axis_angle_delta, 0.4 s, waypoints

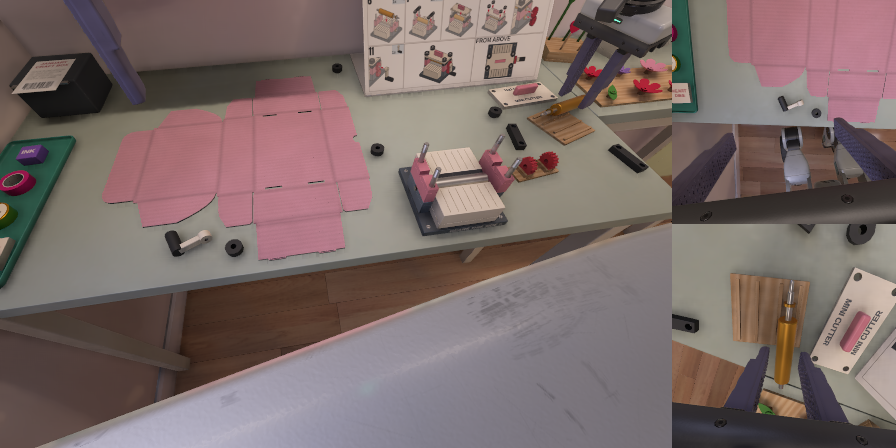R 482 -673 41, 2 -20 -98, 100 10 0, 38. L 419 135 245, 0 0 -100, 0 -100 0, 128. Base. Head -19 57. Camera 136 -23 387, 51 -18 -84, -33 -94 0

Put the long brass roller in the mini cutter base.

right position: 0.0 0.1 -1.6; rotation: -0.11 -0.25 -0.96 0.7
base: 0.0 0.0 0.0
